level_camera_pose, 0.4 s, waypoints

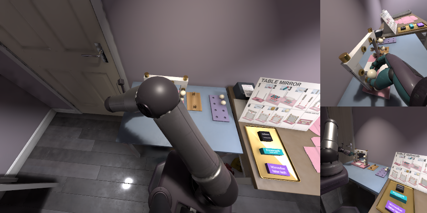R -87 569 463, 10 58 81, 99 0 -12, 25, tips 15 25 124, 24 65 125, 6 65 125, -10 43 56, -22 42 51. Base. Camera 744, 0 85 53, 100 0 0
R478642366510558581599500488025t500500500i500500500m500500500r500500500l500500500 B500500500

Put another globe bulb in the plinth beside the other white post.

R478642367509557582599500488011t502525492i498488496m500488495l501499501
